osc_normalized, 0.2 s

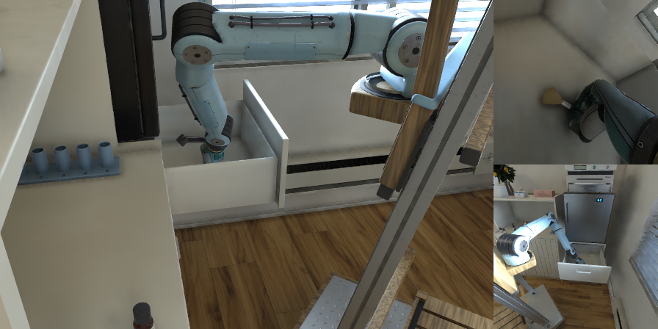R 756 -77 547, 1 0 -100, 71 -70 1, 1, tips 17 34 106, 19 56 107, 6 45 64, -10 42 57, -22 41 52. Camera -1 942 1311, 45 -74 -50, -85 -53 2

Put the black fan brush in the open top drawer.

[-0.001, 0.006, -0.029, 0.000, 0.000, 0.000, 1.00, 0.000, 0.000, 0.000, 0.000, 0.000, 0.000, 0.000, 0.000, 0.000, 0.000, 0.000, 0.000, 0.000, 0.000, 0.000]
